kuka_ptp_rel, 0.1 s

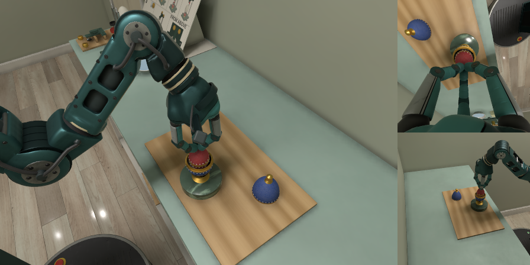R joints -3 20 112 -29 -100 -145, 499 -33 156, 2 -1 -100, -70 71 -2, 1, tips 0 -8 153, 9 5 152, -7 4 153. Torso joints 708. Camera 384 -350 557, 24 63 -74, 91 -41 -6

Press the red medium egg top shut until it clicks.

GRIP(0.4)
